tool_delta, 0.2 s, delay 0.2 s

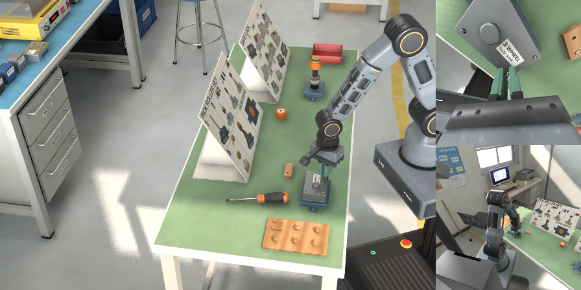R 282 1249 1445, 1 100 0, -76 1 65, 8. Base. Camera 2142, -3 61 79, 100 5 0

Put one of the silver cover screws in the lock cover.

R500500505500500500492 B500500500
